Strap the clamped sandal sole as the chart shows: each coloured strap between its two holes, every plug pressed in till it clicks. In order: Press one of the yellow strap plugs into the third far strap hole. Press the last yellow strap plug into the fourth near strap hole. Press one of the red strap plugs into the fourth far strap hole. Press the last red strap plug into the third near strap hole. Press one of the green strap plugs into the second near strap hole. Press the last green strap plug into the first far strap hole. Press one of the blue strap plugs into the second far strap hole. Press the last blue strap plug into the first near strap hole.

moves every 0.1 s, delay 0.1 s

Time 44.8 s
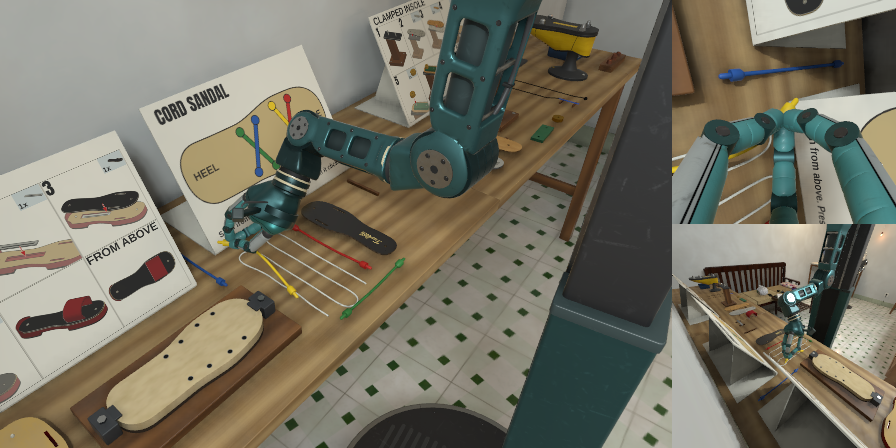C538 R452643432437577514482468593000t500492653i506504653m493504654e535585397

R497464500495511483500t500511495i488493493m513492492
R496469496495515484500t500512494i487492492m515492491
R495472493494517485500t500513493i485491490m516491489
R495477487493518485500t500514492i484491489m517490488
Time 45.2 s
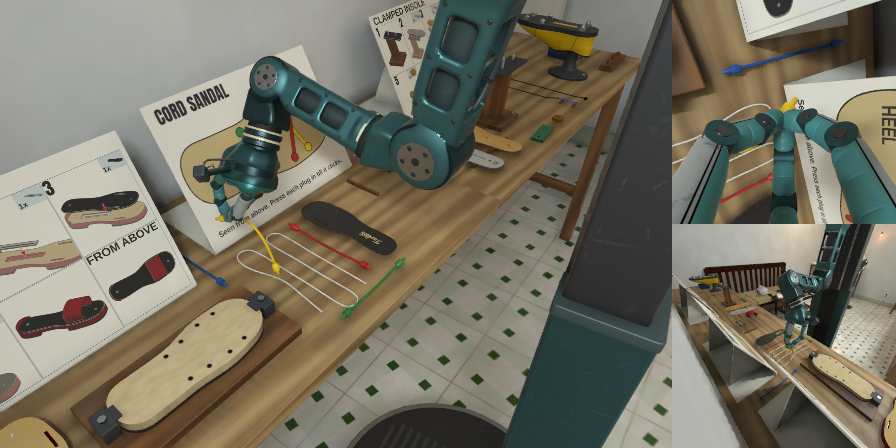C538 R452631431458589518493477597000t500492654i506503653m494504654e529584400

R494483482492519485500
R493487479490520486500t500510495i489494493m512493492
R493489479489521487500t500508496i491495495m510494494
R493492479488521488500i490494494m511493493
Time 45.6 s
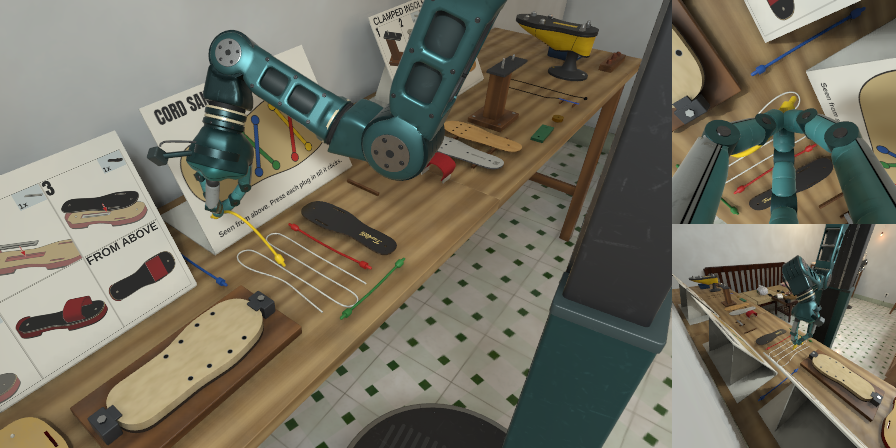C538 R449623422487598513522490597000t500492653i506503653m494504654e518582403

R493493478488521489500t500510495i488493493m513493492
R494493479487522490500i487493492m514492491
R494494479486522491500t500511494i486492491m515491491
R495496479486521493500t500512494i485491491m516491490
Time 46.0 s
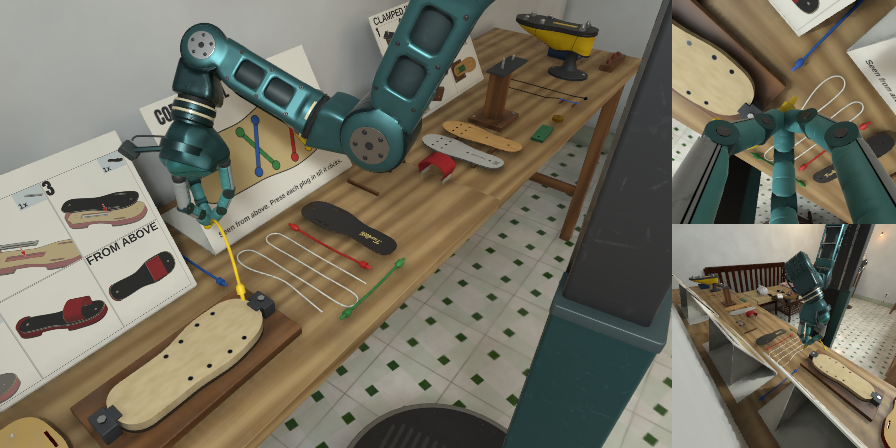C538 R447620412504600495552502586000t500492653i506503653m494504654e512580404

R495496478486521494500t500513493i484491490m517490489
R495497477485522495500
R495499476484522496500
R496502475484521497500
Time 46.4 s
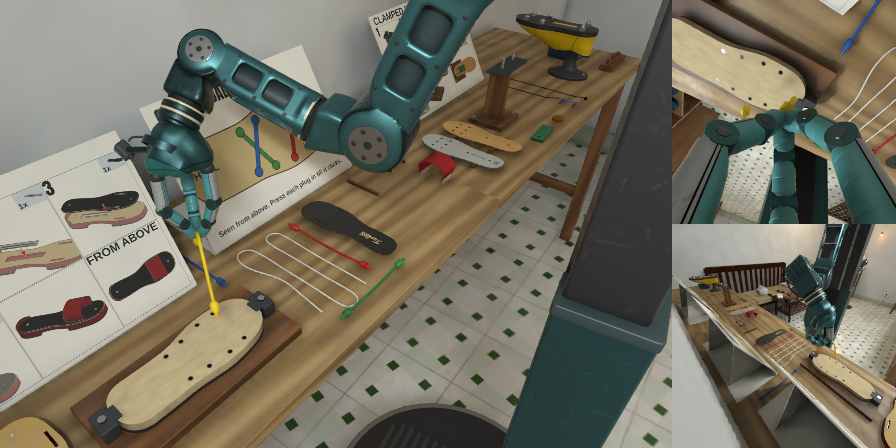C538 R444619401507595471577513562000t500492653i506503653m494504654e513580404

R496506475484521499500
R497517479483521500500
R498529484483518501500i484491489
R499538492486511502500
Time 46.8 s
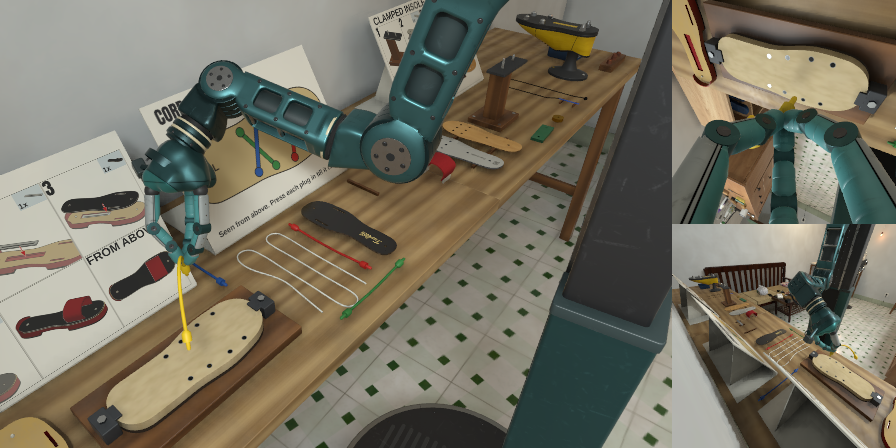C538 R443624392498586450591523535000t500492653i506503653m494503654e519582401

R500540499491505502500
R500533501496501501500
R500525501499500501500
R500518501t500512494i486492491m515491490
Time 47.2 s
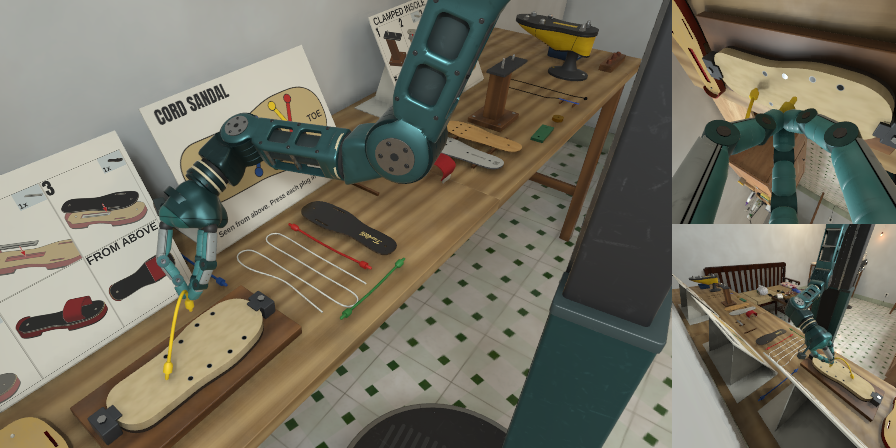C538 R442640390493580440592528526000t500492653i506503653m494503654e521582402

R501512500t500508496i490494494m511494493
R501506500t500507496i492495495m509495494
hold
hold
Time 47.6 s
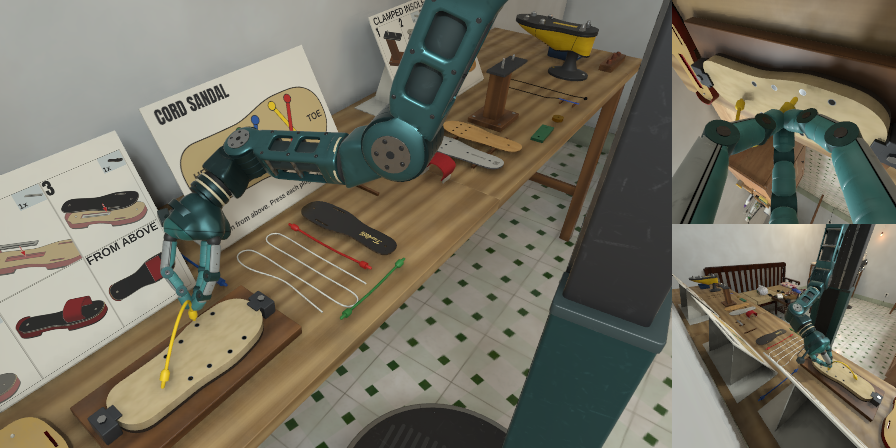C538 R443644390492580440592529526000t500492653i506504653m494504654e520582402

Rt500507497
Rm510494495
hold
hold
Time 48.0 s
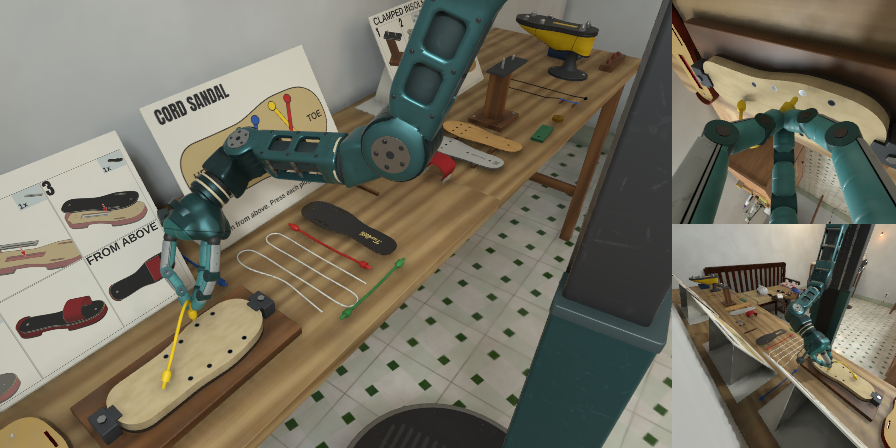C538 R443644390492580440592529526000t500492653i506504653m494504654e520582402

hold
hold
hold
hold
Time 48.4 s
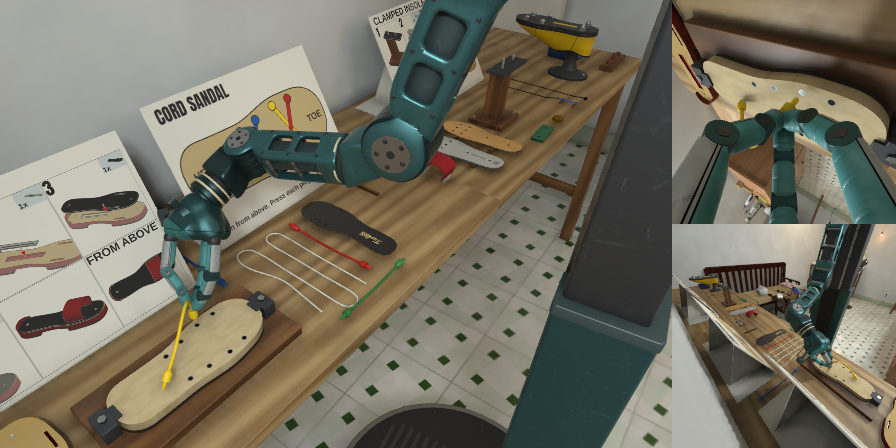C538 R443644390492580440592529526000t500492653i506504653m494504654e520582402

hold
hold
R501502501498501502500
R502504502497502504500
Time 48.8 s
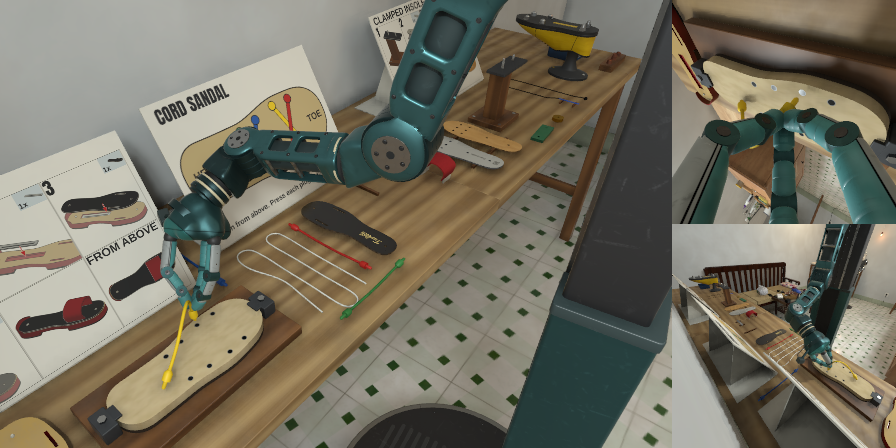C538 R443644390492579440592529526000t500492653i506504653m494504654e520582402

R502505502497501504500
R502504501498501503500
R501503501
R501503500
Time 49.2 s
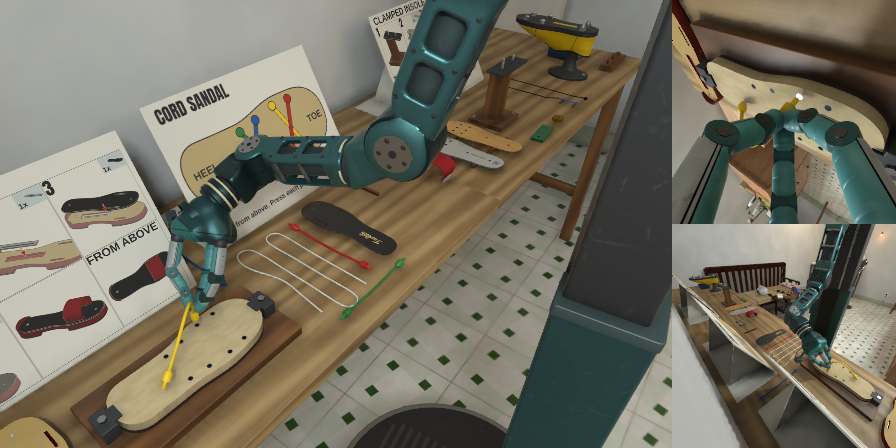C538 R443646391486577437591535522000t500492653i506504653m494504654e521582403

R500503498
R501504497
R501505498
R501505499
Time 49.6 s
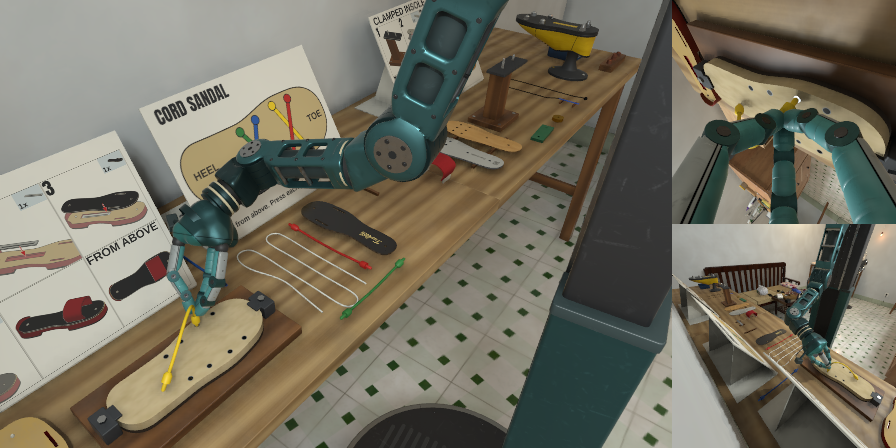C538 R444647390486577437591535522000t500492653i506504653m494504654e521582402

R499505500502500499500
R498506501505500499500t500508496i490495495m511494494
R498508501509500498500t500508496i490494494m511494493
R499508501512500497500t500507497i491495495m509495494
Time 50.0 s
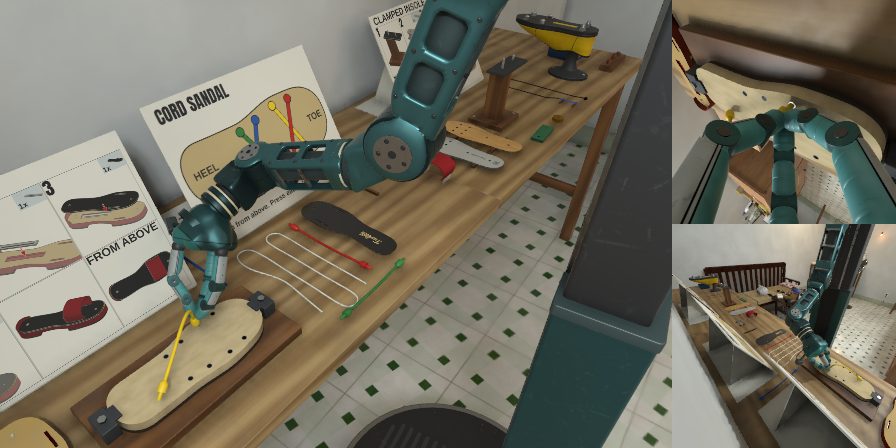C538 R443649391488581442592532525000t500492653i506504654m493504654e521582402

R500510500512500497500t500508496i491495494m511494493
R500512499510500498500
R500512499506500498500i491495495
R501510499503500498500t500510495i491495494m514492492
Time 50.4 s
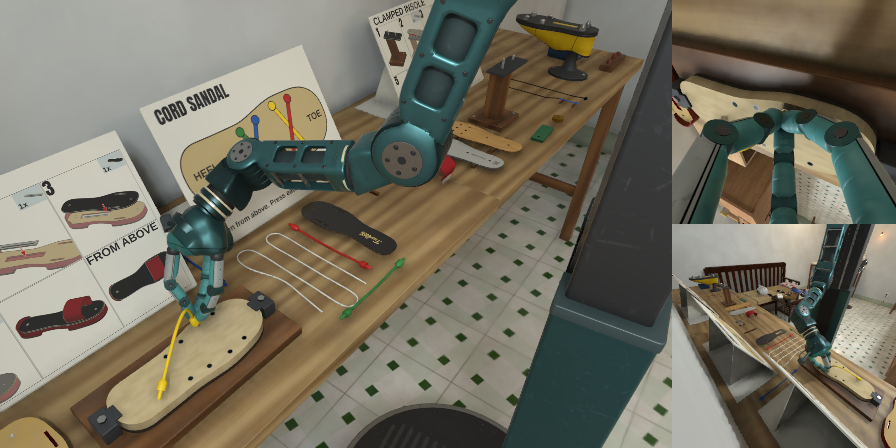C538 R443650392489588453592527528000t500491654i505503653m491505655e522583400

Rt500511495i490494494m516491491
Rt500512494i489493493m517490490
Ri488493493m518490490
Rt500513493i487492491m519489488
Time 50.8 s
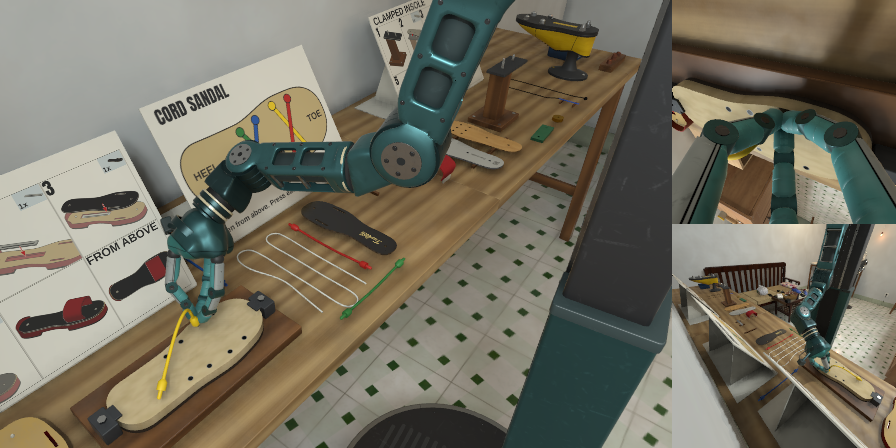C538 R443652392490588454592526528000t500491654i504503652m491505655e522583400

R500501498t500514493i486492491m520488488
R499499500
hold
hold
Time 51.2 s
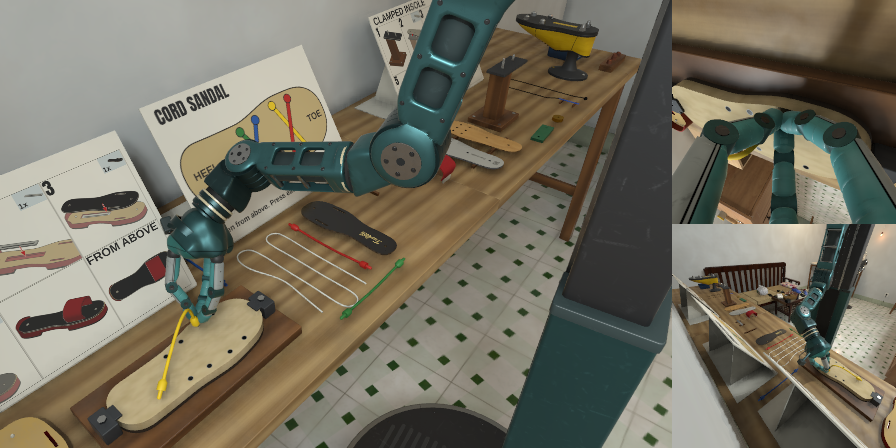C538 R443651392490588454593525529000t500491654i504502652m491505655e522583400

hold
R499496501t500512493i488493492m518490488
R499493501501500500500t500504496i497499496m508495493
R499491500506500499500t500494498i508505499m497502496
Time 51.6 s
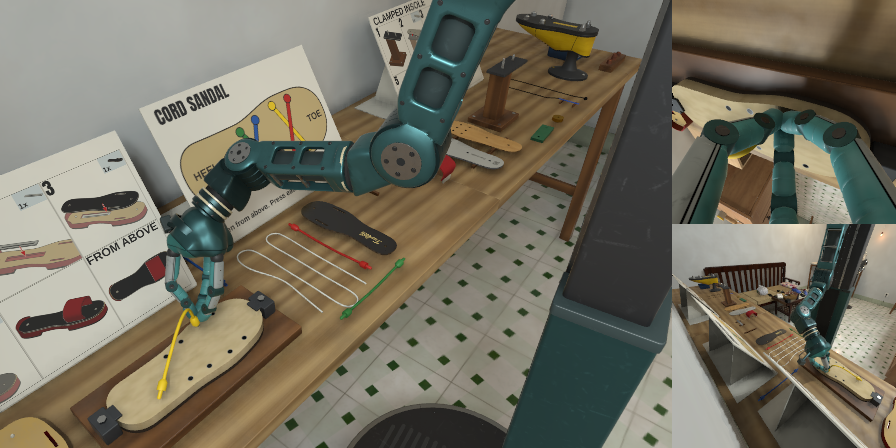C538 R443651392491588454593525529000t500492653i504502652m492504655e522583400

R499492498511500498500t500490500i511506500m492505498
R500493495516500497500
R499494493518500496500
R499497492519500496500
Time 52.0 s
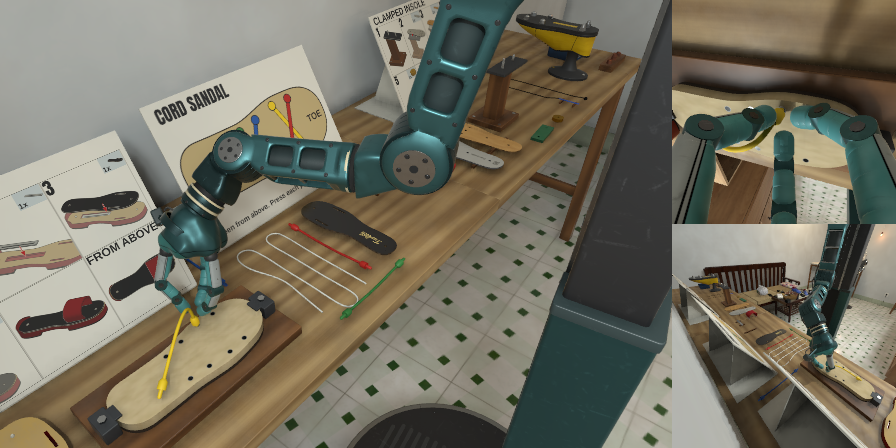C538 R443647391495597475593514533018t500482653i515509652m485508652e525584396

R498499491518500496500
R499499491515500497500
R498499493512500498500
R499500496507500499500
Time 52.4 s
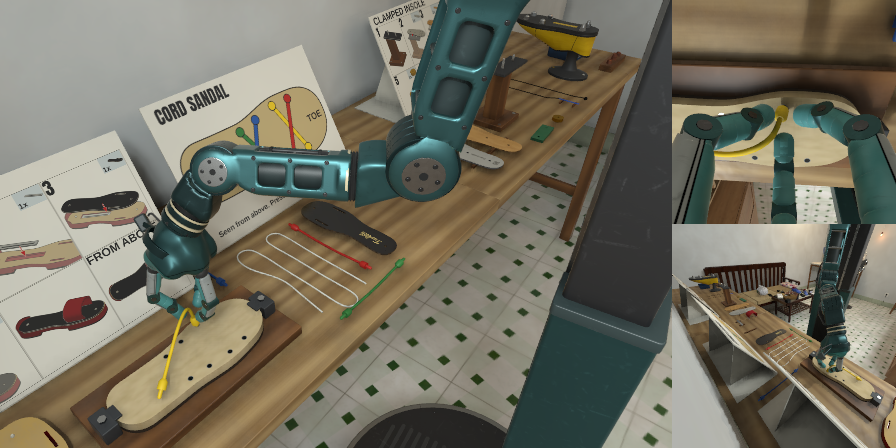C538 R442647388499600496594502535019t500482653i516509652m485509652e525584393

hold
hold
hold
hold
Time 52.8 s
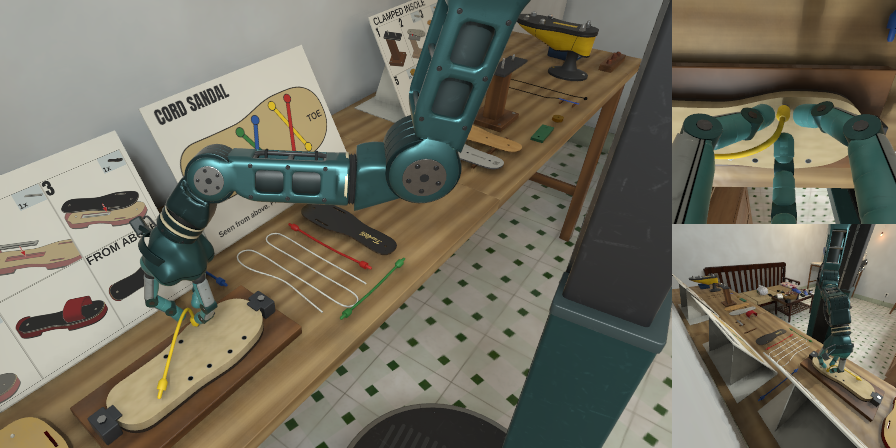C538 R442647388499600500594500535019t500482653i516509652m485509652e525584393

R500502499t500506500i496498500m504498500
R499503499
R499502500t500506500i496498500
R500501500t500506500i496497500m504498500
